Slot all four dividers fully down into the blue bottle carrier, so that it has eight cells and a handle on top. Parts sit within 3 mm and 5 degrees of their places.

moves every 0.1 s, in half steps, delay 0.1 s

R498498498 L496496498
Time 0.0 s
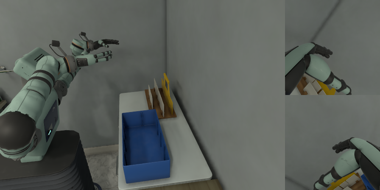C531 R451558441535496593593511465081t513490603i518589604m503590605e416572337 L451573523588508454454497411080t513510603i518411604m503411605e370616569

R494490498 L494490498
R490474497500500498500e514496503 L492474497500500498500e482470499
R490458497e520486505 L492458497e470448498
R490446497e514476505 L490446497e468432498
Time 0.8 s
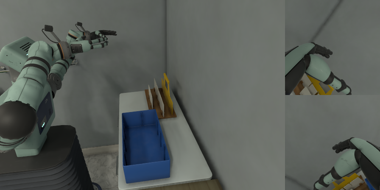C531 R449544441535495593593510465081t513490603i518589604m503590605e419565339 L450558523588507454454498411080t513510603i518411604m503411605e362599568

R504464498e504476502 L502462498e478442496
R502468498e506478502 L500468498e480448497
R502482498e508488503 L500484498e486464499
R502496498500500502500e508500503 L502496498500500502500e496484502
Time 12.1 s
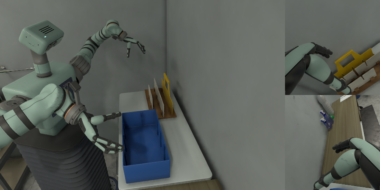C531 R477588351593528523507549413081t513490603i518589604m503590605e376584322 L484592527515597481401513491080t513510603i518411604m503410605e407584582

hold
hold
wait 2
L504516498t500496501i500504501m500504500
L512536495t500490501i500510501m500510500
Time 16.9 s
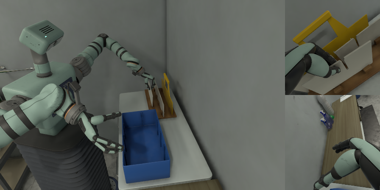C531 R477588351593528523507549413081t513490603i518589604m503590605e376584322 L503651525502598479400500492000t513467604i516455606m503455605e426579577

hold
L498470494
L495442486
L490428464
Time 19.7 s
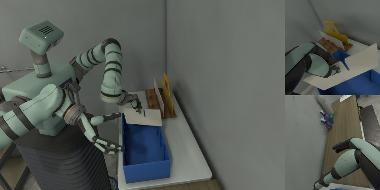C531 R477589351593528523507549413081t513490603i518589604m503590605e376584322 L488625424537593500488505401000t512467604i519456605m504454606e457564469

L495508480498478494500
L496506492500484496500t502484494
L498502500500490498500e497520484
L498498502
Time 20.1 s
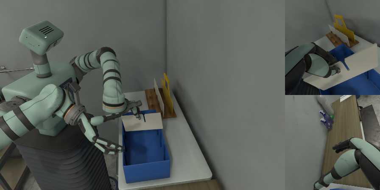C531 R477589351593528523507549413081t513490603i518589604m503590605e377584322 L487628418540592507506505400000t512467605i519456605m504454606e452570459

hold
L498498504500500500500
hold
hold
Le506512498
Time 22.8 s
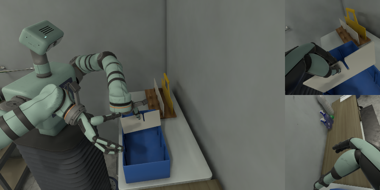C531 R477589351593528523507549413081t513490603i518589604m503590605e376584322 L486629419534593511522504403000t513467605i519456605m503455605e454575459

L490520503
L498516504498500506500
L506514506499500512500
L506510506499500510500
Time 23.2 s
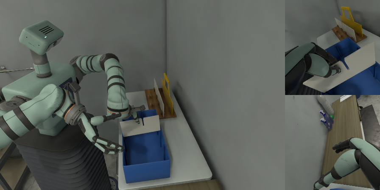C531 R477589351593528523507549413081t513490603i518589604m503590605e376584322 L485634419533594509517504402000t513467605i519456605m503455605e456578459

L504504504
hold
hold
hold
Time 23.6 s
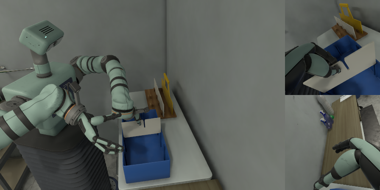C531 R477589351593528523507549413081t513490603i518589604m503590605e376584322 L486636419529595509517504402000t513467605i519456605m503455605e456579459

L498498504
L498500504
L498512504500500502500
L498528504500502504500
L500550502
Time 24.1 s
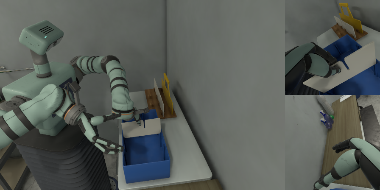C531 R477589351593528523507549413081t513490603i518589604m503590605e376584322 L486638419528596509517504402000t513467605i519456605m503455605e456580459

L498568502i497512496
L498570504
L498564504
L498544504i501511496
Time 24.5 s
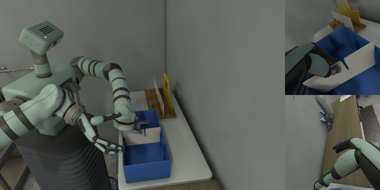C531 R477589351593528523507549413081t513490603i518589604m503590605e376584322 L487652419527596509516505401000t513467605i516456606m503455605e458590458

L496524502
L496510502
hold
Li497511495
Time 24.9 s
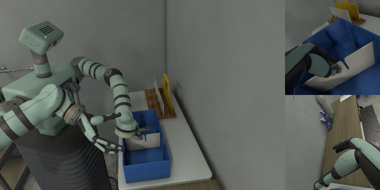C531 R477588351593528523507549413081t513490603i518589604m503590605e376583322 L486659419527596509516505401000t514468605i519457606m503456605e457595457

hold
Lt501487496i498508497m501504498
L498496504t501495499i502503499m500501499
L498492504t501501500i504500500m500499500
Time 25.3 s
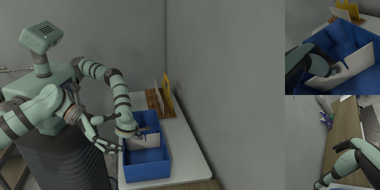C531 R477589351593528523507549413081t513490603i518589604m503590605e376584322 L487659419527596509516505401000t513468605i516457606m503456605e457595457

L498488504t501501500i502499500m500499500
L498480504t500502500i501498501m500498500
L498466504t500502500i500498501m500497500
L498454504500502500500t500505499i500494500m500494500
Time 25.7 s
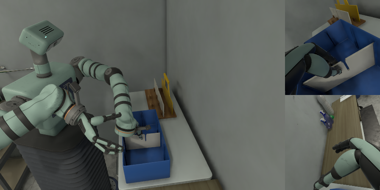C531 R477589351593528523507549413081t513490603i518589604m503590605e376584322 L487657419527596509516505401003t514470605i519455606m503454605e458594458

L498456506498512506500t500509499i499488499m500490500
L500462508499524514500t499511499i499485499m500488500
L505468514499530518500t499507500m500492500
L507470522499532518500i499494499
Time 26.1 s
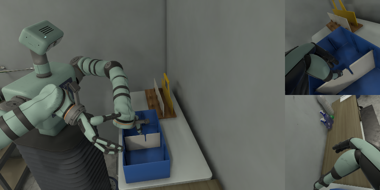C531 R477588351593528523507549413081t513490603i518589604m503590605e376584322 L487648419523597506506504400019t514478605i519446607m503445605e459586460

L510472530501532518500
L512474535501532518500
L516476543503532518500
L519476549505532518500
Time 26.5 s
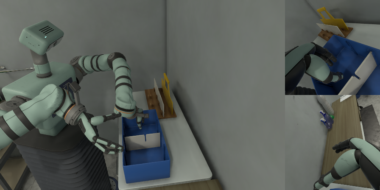C531 R477589351593528523507549413081t513490603i518589604m503590605e376584322 L489643425511599501481503402028t513481605i518440606m503441605e463579469

L521478555505532518500
L521482561507532518500
L523484565509532518500e515482557
L526486569509532516500e515486559
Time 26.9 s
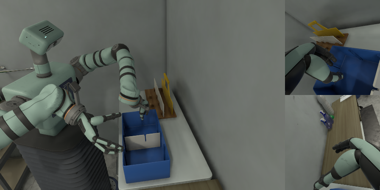C531 R477589351593528523507549413081t513490603i518589604m503590605e376584322 L493639436498600504457503410028t513481605i518440606m503441605e467572482

L528488573509532516500
L528490575511532515500
L528496579513532513500
L530496581513532513500
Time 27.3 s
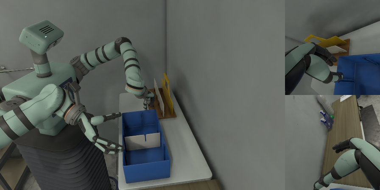C531 R477589351593528523507549413081t513490603i518589604m503590605e376583322 L499637452488598513435502424028t513481605i518440606m503441605e469568496

L532500582513532513500
L532504582515532511500
L532508582515532509500
L532510580515532509500e499506556
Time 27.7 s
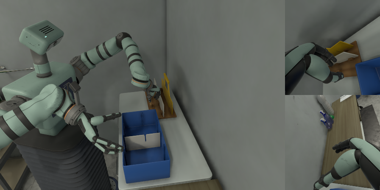C531 R477589351593528523507549413081t513490603i518589604m503590605e376583322 L506637470483595527418502443028t513481605i518440606m503441605e469565509

L530514579516532509500e499510552
L530520577516532507500
L530522569516532507500
L527524561518530505500
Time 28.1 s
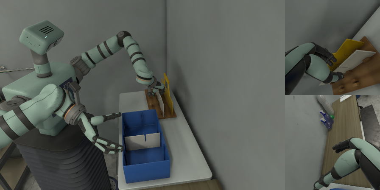C531 R477588351593528523507549413081t513490603i518589604m503590605e376584322 L513641488485590542406501465028t513481605i518440606m503441605e468566521

L520522547516528503500
L512518531512524501500
L505512518508518502500
L500506508506512502500
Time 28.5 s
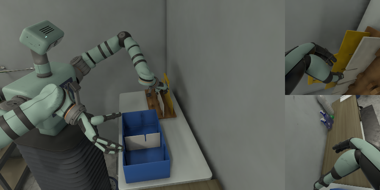C531 R477588351593528523507549413081t513490603i518589604m503590605e376584322 L518646498492584554401500485028t513481605i518440606m503441605e468568527

L500502502
hold
hold
hold
